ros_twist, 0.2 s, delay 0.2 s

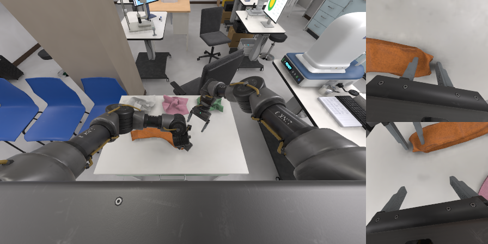R 535 -84 855, -38 33 -86, 64 77 1, 108. L 415 -7 820, 25 -8 -96, -64 -76 -11, 43. Base. Camera 120 0 1553, 53 0 -85, 0 -100 0

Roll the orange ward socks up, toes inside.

right_twist: {linear: {x: 0.000, y: 0.000, z: 0.000}, angular: {x: 0.00, y: 0.00, z: 0.00}}
right_gripper: {position: 0.108}
left_twist: {linear: {x: 0.000, y: -0.002, z: -0.001}, angular: {x: 0.00, y: 0.00, z: 0.00}}
left_gripper: {position: 0.043}
cmd_vel: {linear: {x: 0.000, y: 0.000}, angular: {z: 0.00}}
